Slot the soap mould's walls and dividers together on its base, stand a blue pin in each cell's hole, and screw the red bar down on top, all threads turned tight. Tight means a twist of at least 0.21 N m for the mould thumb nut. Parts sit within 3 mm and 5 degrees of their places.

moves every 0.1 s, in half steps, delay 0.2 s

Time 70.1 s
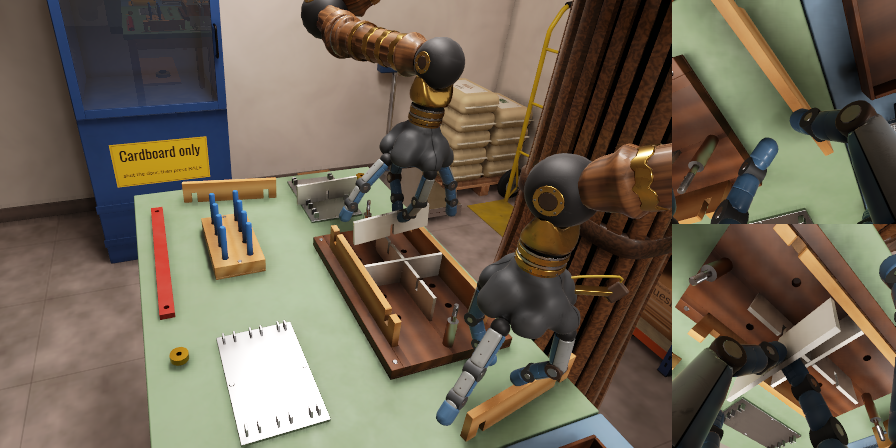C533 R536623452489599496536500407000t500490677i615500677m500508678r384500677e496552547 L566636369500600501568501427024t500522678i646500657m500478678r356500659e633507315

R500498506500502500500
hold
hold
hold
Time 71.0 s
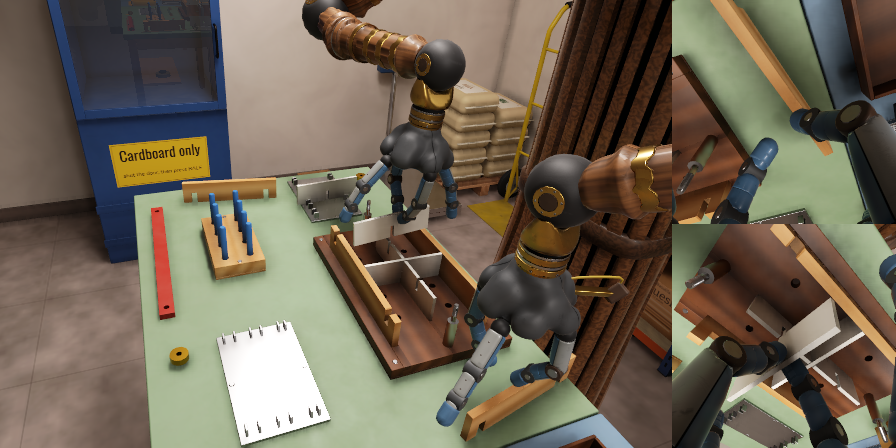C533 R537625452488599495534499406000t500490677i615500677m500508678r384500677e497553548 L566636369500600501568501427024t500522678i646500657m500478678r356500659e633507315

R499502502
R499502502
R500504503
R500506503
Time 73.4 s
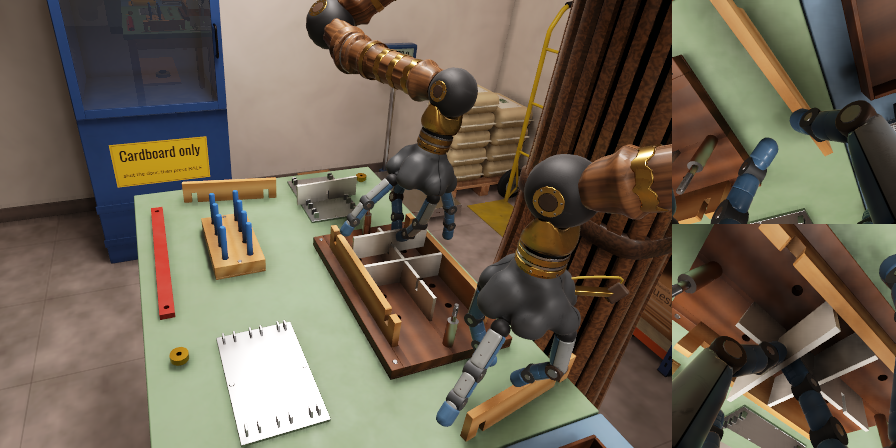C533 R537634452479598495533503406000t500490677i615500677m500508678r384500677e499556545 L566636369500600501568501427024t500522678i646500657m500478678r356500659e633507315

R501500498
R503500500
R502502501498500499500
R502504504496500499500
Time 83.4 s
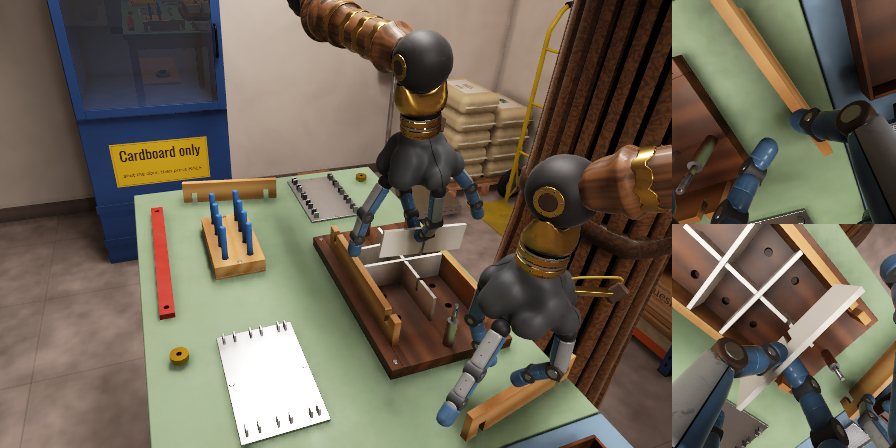C533 R540615421512599505536501407000t500491677i616500677m500510678r385500677e490536515 L566636369500600501568501427024t500522678i646500657m500478678r356500659e633507315

R499524504
R500510506499500502500
hold
hold
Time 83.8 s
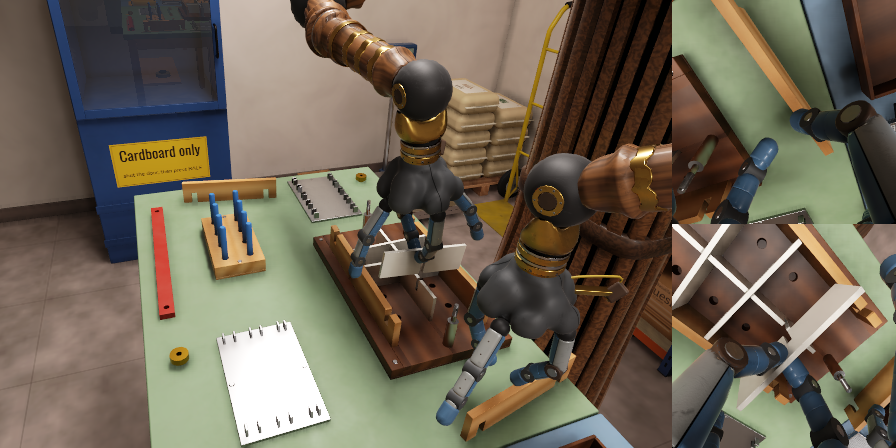C533 R540623420512599505535500406000t500491677i616500677m500510678r385500677e493541513 L566636369500600500568500427024t500522678i646500657m500478678r356500659e633507315

hold
hold
hold
R500498506
hold
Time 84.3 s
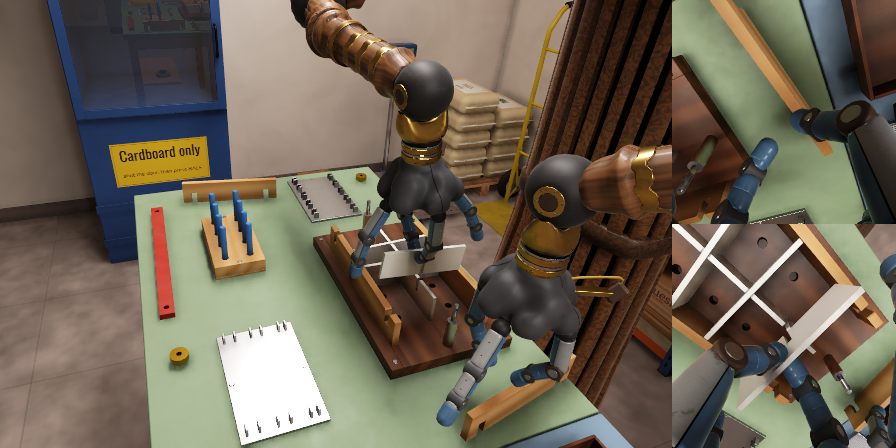C533 R540623420511599505535500406000t500491677i616500677m500510678r385500677e493541513 L566636369500600501568501427024t500522678i646500657m500478678r356500659e633507315

hold
hold
R502506501500498497500
R503514503498498496500
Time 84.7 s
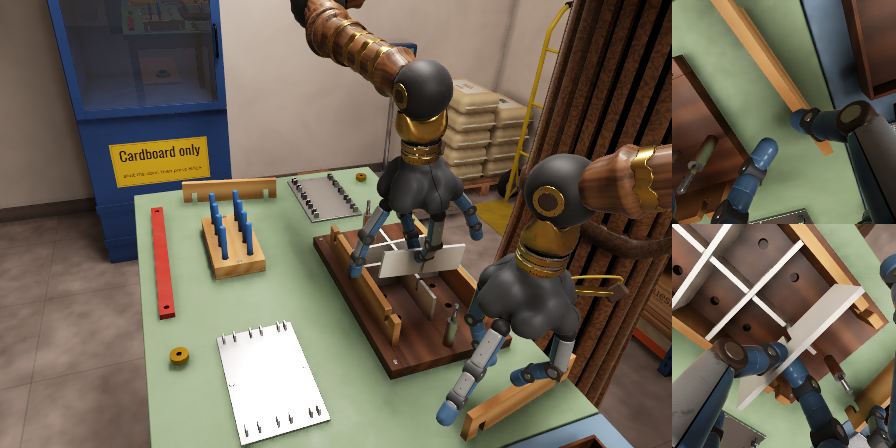C533 R540623420511599505535500406000t500491677i616500677m500510678r385500677e493541513 L566636369500600501568501427024t500522678i646500657m500478678r356500659e633507315

R502514504498498496500
R500510503e501500498
R502506504
R505502504
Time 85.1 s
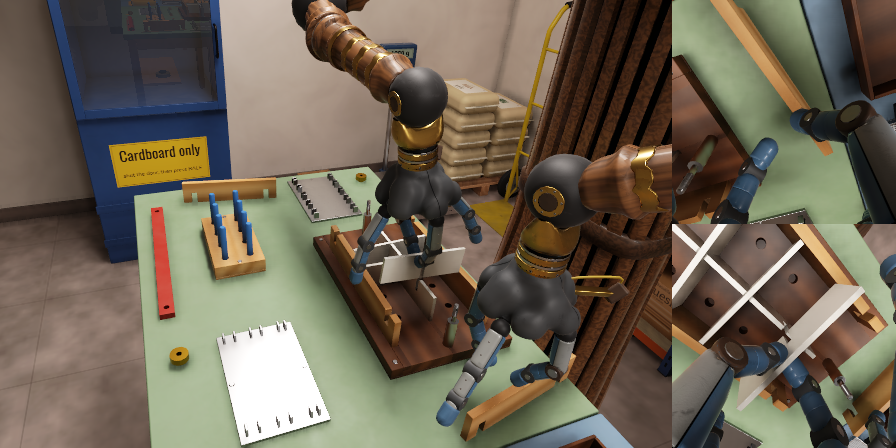C533 R540626420514599504537499407000t500491677i616500677m500510678r385500677e494543514 L566636369500600501568501427024t500522678i646500657m500478678r356500659e633507315

R503502503
R503504503
R502504504
R502504504
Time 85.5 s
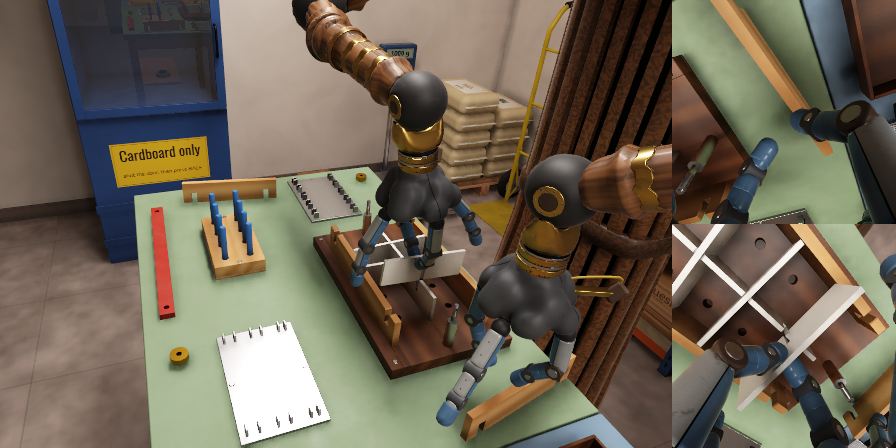C533 R541627420514599504537499407000t500491677i616500677m500510678r385500677e494542514 L566636369500600501568501427024t500522678i646500657m500478678r356500659e633507315

hold
R503502503501500498500
R502502501502500494500
R497502500502500491500
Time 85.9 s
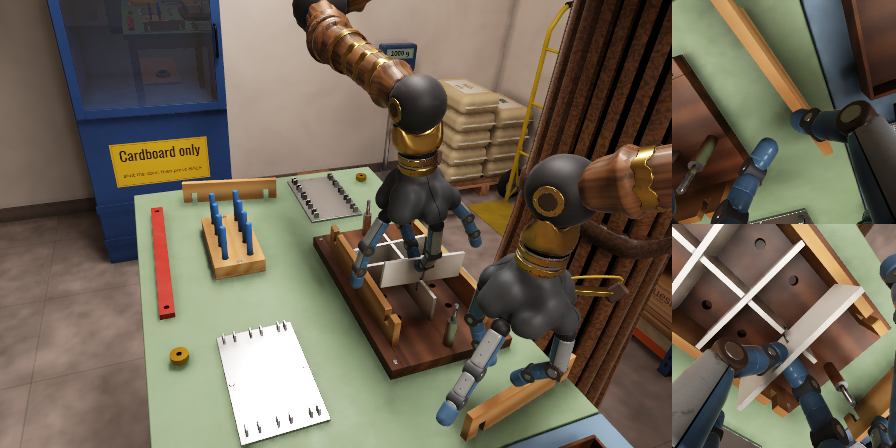C533 R541628421514599504537499407000t500491677i616500677m500510678r385500677e494543514 L566636369500600500568501427024t500522678i646500657m500478678r356500659e633507315

hold
R500500503
hold
hold
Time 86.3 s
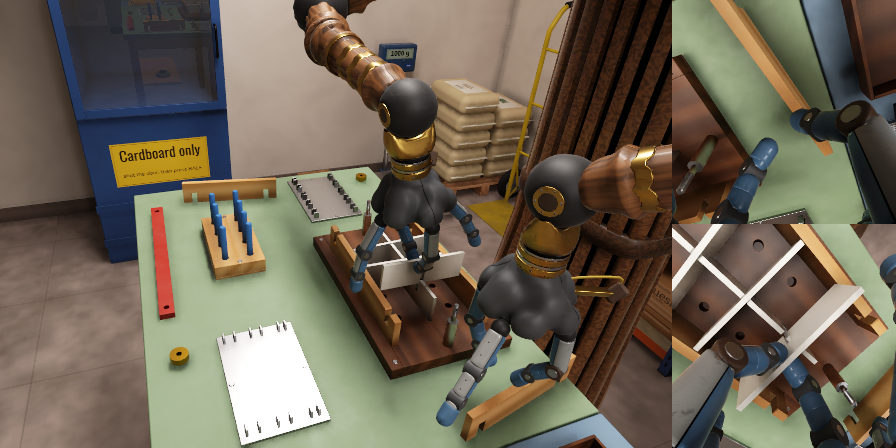C533 R540629420518598506537499407000t500491677i616500677m500510678r385500677e495544514 L566636369500600501568501427024t500522678i646500657m500478678r356500659e633507315

R499510502500500497500
R496520502501500496500
R497518503500500494500
R499510504497500497500
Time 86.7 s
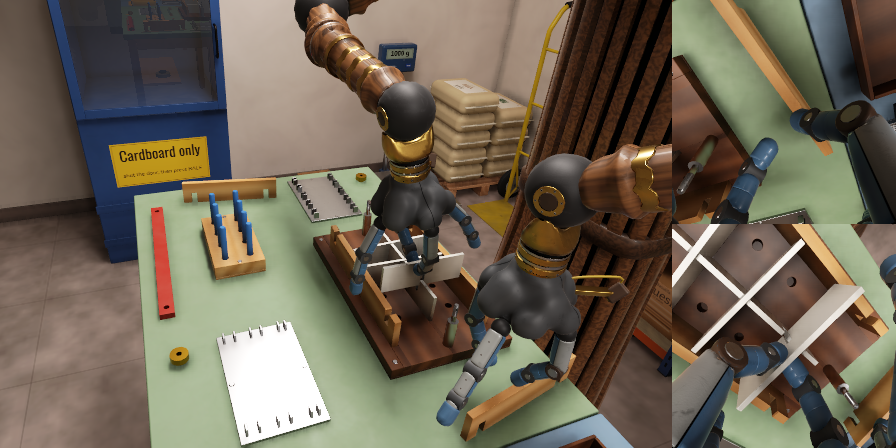C533 R540631420520598506537498407000t500491677i616500677m500510678r385500677e495545514 L566636369500600500568501427024t500522678i646500657m500478678r356500659e633507315

R500508506496500499500
R503508505494500498500
R502506504496500499500
R500502506
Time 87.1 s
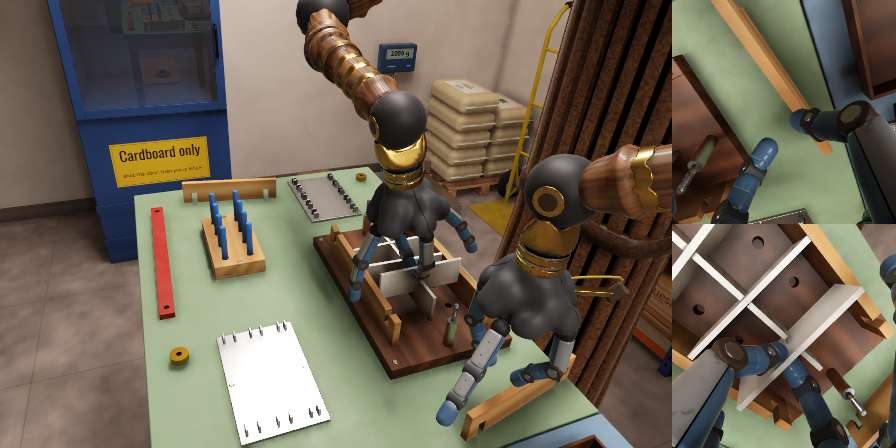C533 R540634421522597504537496407000t500491677i616500677m500510678r385500677e496547516 L566636369500600501568501427024t500522678i646500657m500478678r356500659e633507315

R499500507
R499500507
R499500507
hold
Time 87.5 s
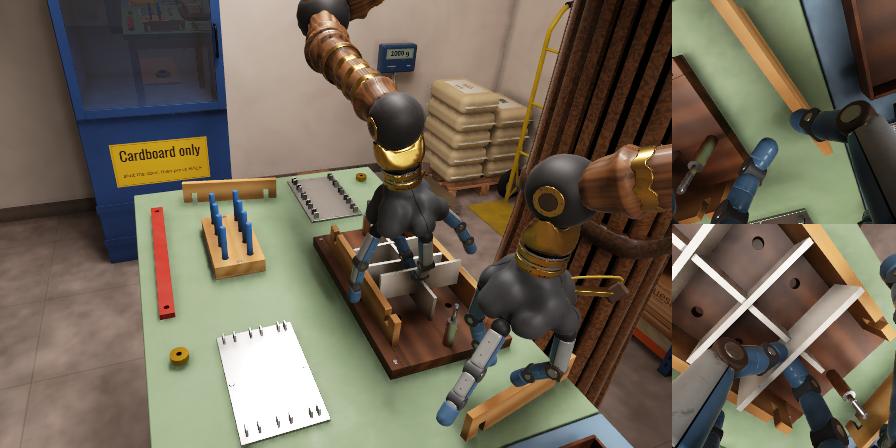C533 R540634421522597503537494407000t500491677i616500677m500510678r385500677e496548518 L566636369500600501568501427024t500522678i646500657m500478678r356500659e633507315

R500502503502500501500
R502504501
R502506501504500501500
R502504501504500501500
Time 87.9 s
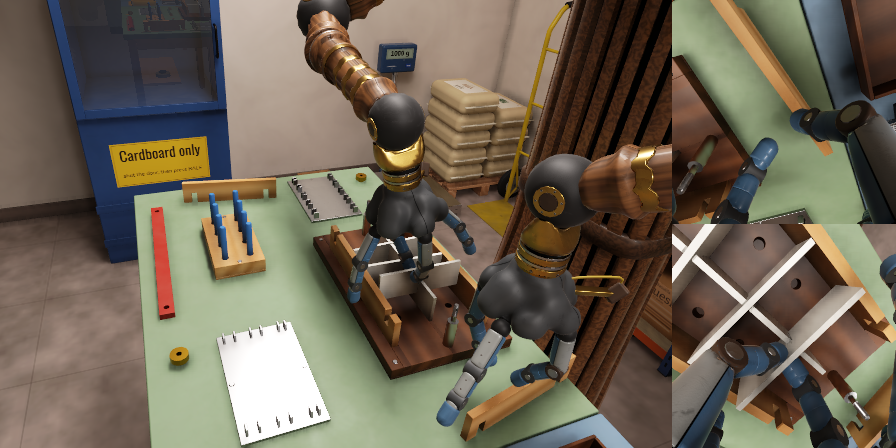C533 R540635421522598503537495407000t500491677i616500677m500510678r385500677e496548518 L566636369500600500568501427024t500522678i646500657m500478678r356500659e633507315

R502502501
R502500501
hold
hold
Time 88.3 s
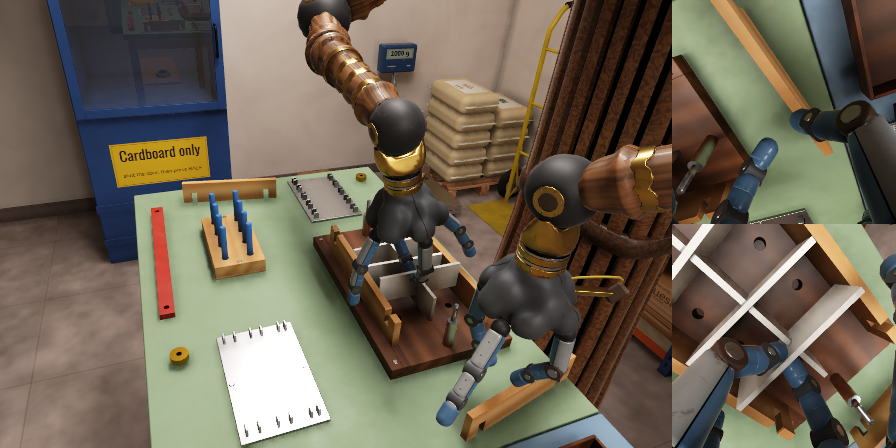C533 R540636421521598505536497407000t500491677i616500677m500510678r385500677e497548516 L566636369500600501568501427024t500522678i646500657m500478678r356500659e633507315

R502508501503500500500e500496487 L516492506500502500500
R500516500503498500500 L534486510
R502516501 L551488514
R502512504 L560496516500502500500
R500510503 L550504515
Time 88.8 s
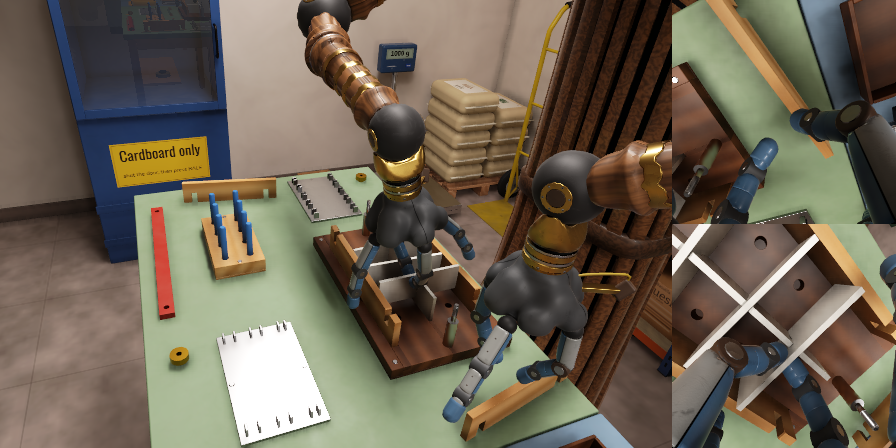C533 R540638421521597507537498407000t500491677i616500677m500510678r385500677e497548515 L569634370500600501568501426024t500522678i646500657m500478678r356500659e636505315

R500508503t500521485m501467474 L534510513500502500500
Rt500508496m500488493 L518508507
R500500503t500499500m500501500
R500500503t500499500m500501500
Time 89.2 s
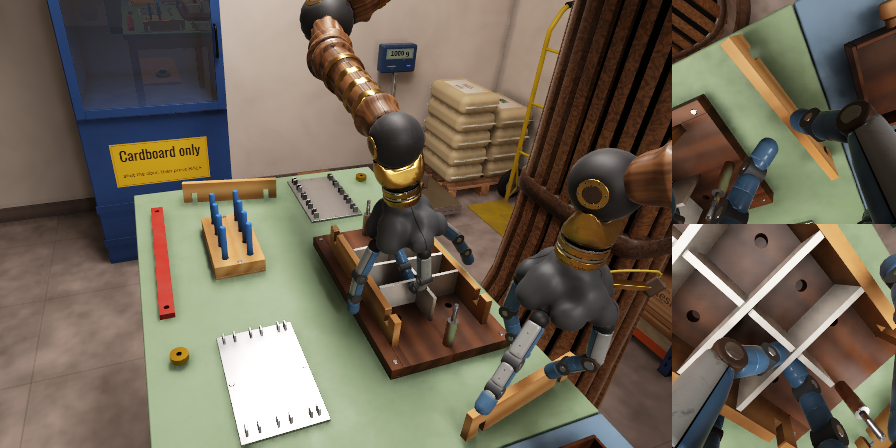C533 R540641421521597507537498407000t500491677i616500677m500510678r385500677e498549514 L579635373499600501567501425024t500522678i646500657m500478678r356500659e644506315

R500500503t500498499m500501499
R500496503t500498499m500502499
R503488503t500497499m500503499
R503478503t500497500m500503500
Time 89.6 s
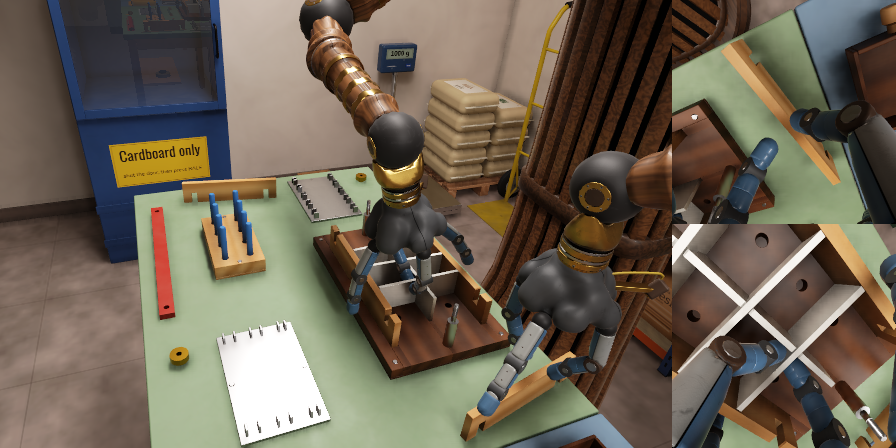C533 R540641421521597507537498407004t500489678i616500677m500512678r385500677e498549515 L580636373500600501567501425024t500522678i646500657m500478678r356500659e644506316

R500470503i507500497r493500497
R500460503t500498501i517500491m500502501r483500491
R502450501t500495501i523500486m500505501r483500491e488476493
R500444503t500494501i520500487m500506501r484500490e485470493
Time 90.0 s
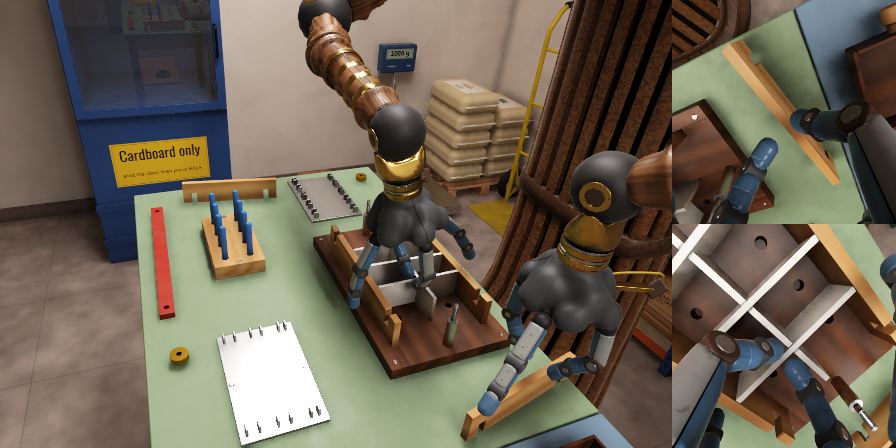C533 R540637421521598506537498407010t500485677i617500677m500515678r384500677e497548515 L580635373500600501567501425024t500522678i646500657m500478678r356500659e644506316

R496440507502500501500t500495501i514500490r485500489
R478444529502504501500i508500493r487500490
R455454554500506503500t500499500m500502500
R435474571497508503500t500499500i504500497e477480580
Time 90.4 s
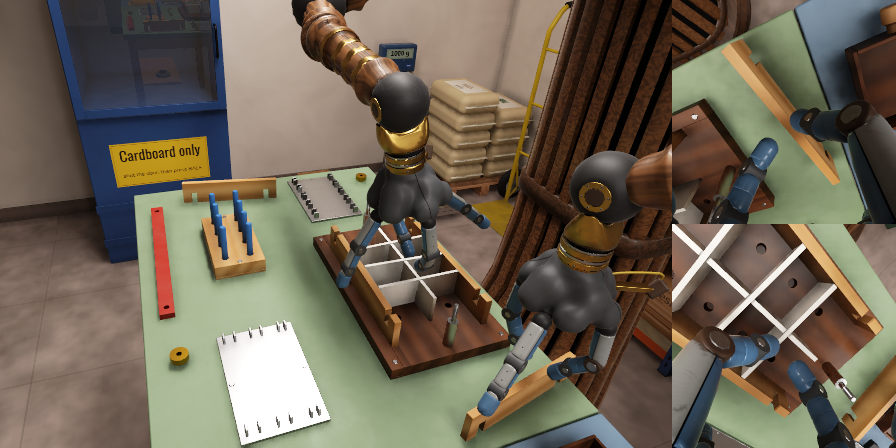C533 R539625421521598507537498407021t500480679i641500662m500520679r364500665e493542515 L580635373500600501567501425024t500522678i646500657m500478678r356500659e644506316

R430492580499508504500r498500498e482484587
R426502582499506504500e489486588
R428502580500506503500i502500498e493486586
R428502580502508504500e498486584
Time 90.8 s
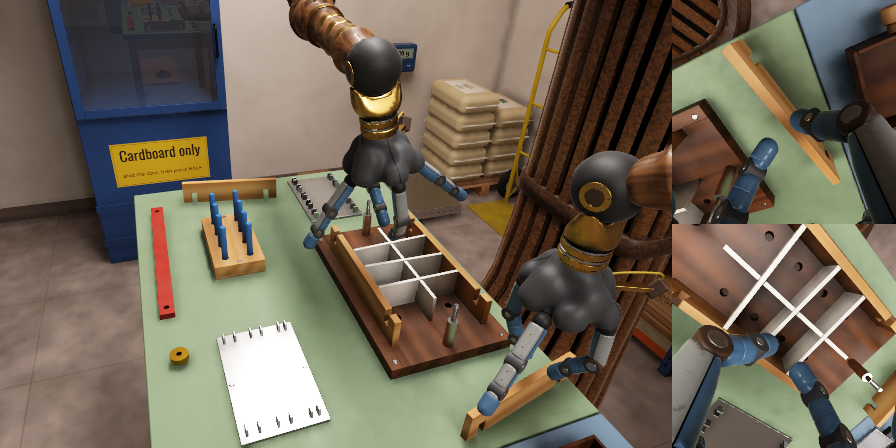C533 R526619435518598504532498405024t500479679i644500659m500522679r355500658e489538533 L580635373500600501567501425024t500522678i646500657m500478678r356500659e644506316

R428502580500508506500e500484584
R428502580500506506500e504484582
R428502580500508506500e507482579
R428502580500508506500e510480576
